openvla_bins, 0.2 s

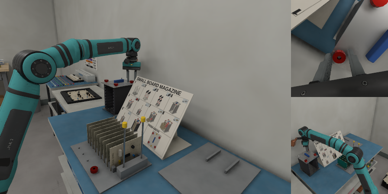R -92 -108 1080, -4 95 32, -100 -6 5, 34. Base. Camera 463, 4 -95 -32

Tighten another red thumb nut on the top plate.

128 128 128 128 125 127 79 128 128 128
